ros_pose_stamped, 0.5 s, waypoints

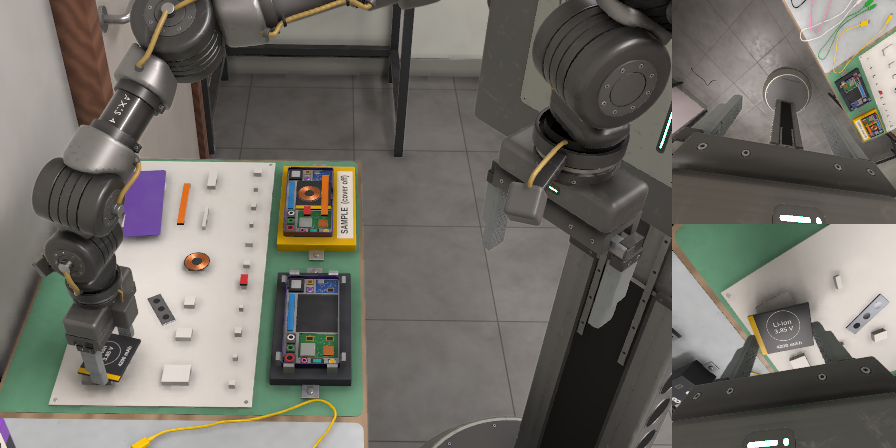R 598 -369 45, 0 0 -100, -80 -60 0, 75. L 369 121 445, 0 0 -100, 0 -100 0, 110. Base. Camera 840 398 957, -48 -57 -67, -77 63 1
right_pose: {position: {x: 0.5981, y: -0.3695, z: 0.0446}, orientation: {x: 0.893, y: -0.450, z: 0.001, w: 0.001}}
right_gripper: {position: 0.0750}
left_pose: {position: {x: 0.3686, y: 0.1207, z: 0.4452}, orientation: {x: -1.000, y: 0.000, z: 0.001, w: 0.000}}
left_gripper: {position: 0.1100}
base: {forward: 0.0000, left: 0.0000, turn_left: 0.000}

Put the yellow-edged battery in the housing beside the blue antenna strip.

right_pose: {position: {x: 0.4127, y: -0.3018, z: 0.0593}, orientation: {x: 0.925, y: -0.379, z: -0.002, w: -0.001}}
right_gripper: {position: 0.0726}
left_pose: {position: {x: 0.3681, y: 0.1205, z: 0.4454}, orientation: {x: -1.000, y: -0.001, z: 0.000, w: 0.000}}
base: {forward: 0.0001, left: 0.0000, turn_left: 0.000}
